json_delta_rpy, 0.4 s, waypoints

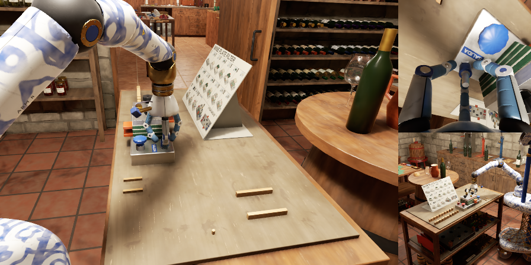R 444 414 80, 1 1 -100, 1 100 1, 37, tips 0 -26 146, 23 14 146, -23 14 146. Base. Camera 361 -320 479, 23 86 -45, 97 -23 4

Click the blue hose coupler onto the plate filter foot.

{"arm": {"position": {"x": -2.2, "y": -4.1, "z": 43.0}, "thumb": {"thumb_x": 0.0, "thumb_y": -0.6, "thumb_z": 0.0}, "index": {"index_x": 0.1, "index_y": -0.2, "index_z": 1.0}, "middle": {"middle_x": 0.4, "middle_y": -0.3, "middle_z": 0.0}}, "base": {"forward": -0.1, "left": 0.0, "turn_left": 0.0}}
